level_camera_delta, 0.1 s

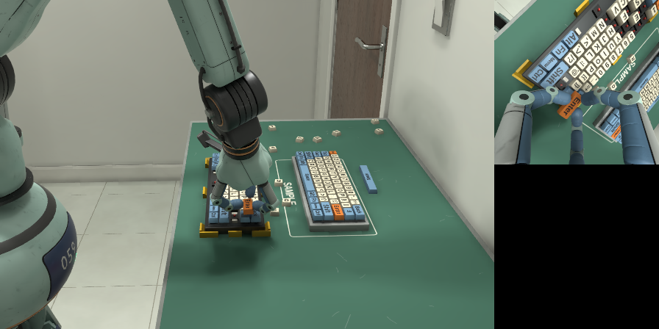R 2 482 838, 8 92 39, 94 -20 28, 19, tips 0 -18 133, 14 8 132, -15 10 132. Base. Camera 540, 0 43 90, 100 0 0

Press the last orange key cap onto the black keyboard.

R478508514500496501498t500501499i500500500m501499499 B500500500
